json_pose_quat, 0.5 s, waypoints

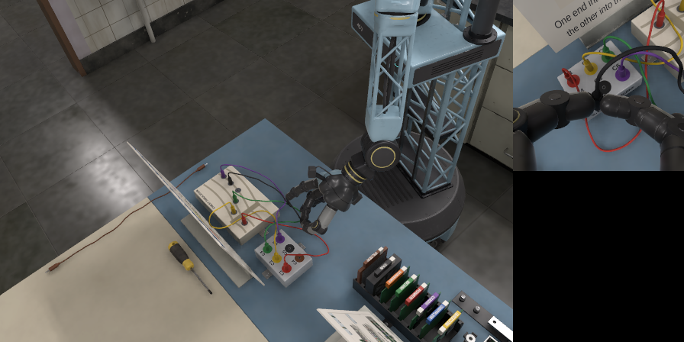R 604 462 138, 73 -2 -68, -26 -93 -26, 4, tips 0 -16 158, 30 94 176, 0 11 161, -30 95 177. Base. Camera 817 1086 1157, -12 -63 -77, -93 34 -13
{"arm": {"position": [0.604, 0.462, 0.138], "rotation": [0.068, -0.900, 0.176, -0.392], "gripper": 0.004, "thumb": [0.000, -0.016, 0.158], "index": [0.030, 0.094, 0.176], "middle": [0.000, 0.011, 0.161], "ring": [-0.030, 0.095, 0.177]}, "base": [0.000, 0.000, 0.000]}

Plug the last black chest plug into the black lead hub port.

{"arm": {"position": [0.653, 0.463, 0.093], "rotation": [-0.023, -0.876, 0.094, -0.473], "gripper": 0.000, "thumb": [0.000, -0.003, 0.150], "middle": [0.000, -0.011, 0.147]}}
